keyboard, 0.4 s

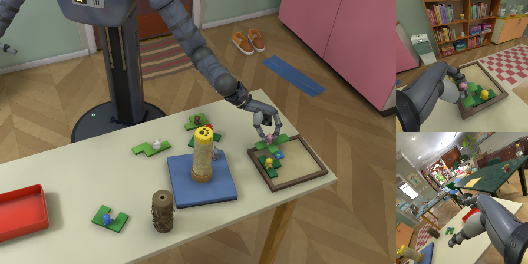R -536 691 909, 82 30 -49, -49 -9 -87, 96, tips 15 -12 123, 21 106 124, 4 106 125, -13 107 122, -28 104 102. L 263 937 872, 24 82 -52, -95 9 -29, 15, tips 16 -31 124, 23 -61 125, 6 -62 125, -10 -43 56, -22 -42 51. Base. Camera 1022, 3 73 69, 100 -4 0

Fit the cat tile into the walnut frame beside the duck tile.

L> d1 f22 x15
